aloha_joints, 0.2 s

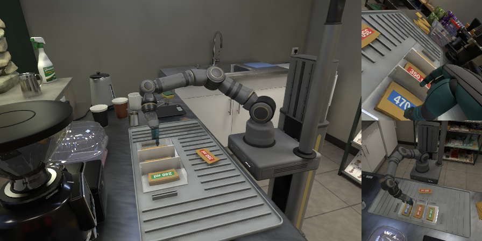R joints -139 -57 -118 63 -10 77 -77, 549 27 74, -6 2 -100, 11 99 2, 32, tips 13 9 105, 13 70 105, 6 37 62. Torso joints 475. Base. Camera 632 835 509, -20 -89 -40, -97 24 -3
[-2.435, -0.987, -2.058, 1.104, -0.173, 1.346, -1.341, 0.39, 0.013, 0.009, 0.105, 0.013, 0.070, 0.105, 0.006, 0.037, 0.062, 0.475, 0.000, 0.000, 0.000]

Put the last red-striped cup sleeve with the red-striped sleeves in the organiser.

[-2.217, -0.780, -1.994, 1.444, -0.005, 1.118, -1.122, 0.35, 0.013, 0.012, 0.105, 0.013, 0.066, 0.105, 0.006, 0.037, 0.062, 0.476, 0.000, 0.000, 0.000]
